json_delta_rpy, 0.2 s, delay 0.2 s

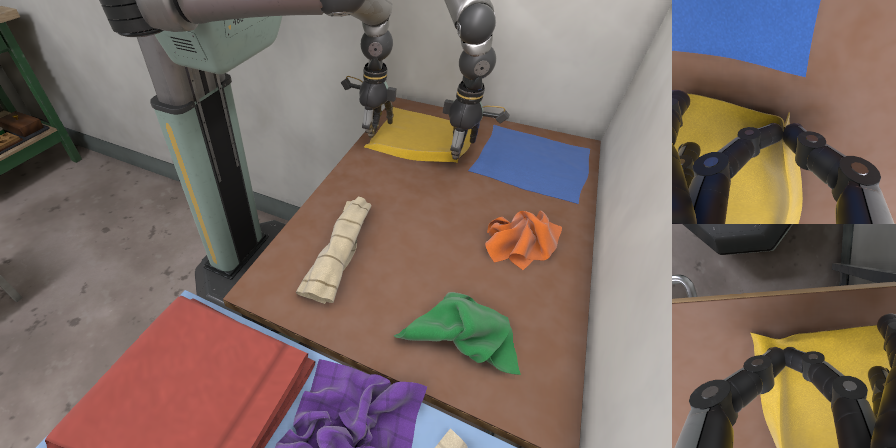R 365 157 840, 0 0 -100, 0 100 0, 0, tips 0 -7 145, 23 78 145, 0 5 147, -23 78 145. L 602 158 839, 1 1 -100, 1 -100 -1, 0, tips 0 8 145, 23 -78 145, 0 -8 146, -23 -77 145. Base. Camera 725 -750 1429, -34 63 -70, 89 45 -2

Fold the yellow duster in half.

{"right": {"position": {"x": 0.3, "y": -7.1, "z": 11.5}, "rotation": {"roll": 0.0, "pitch": 0.0, "yaw": 0.4}, "thumb": {"thumb_x": 0.0, "thumb_y": -5.1, "thumb_z": 3.6}, "index": {"index_x": 0.0, "index_y": 1.4, "index_z": -1.2}, "middle": {"middle_x": 0.0, "middle_y": 8.3, "middle_z": 6.0}}, "left": {"position": {"x": 0.0, "y": -5.1, "z": 11.9}}}
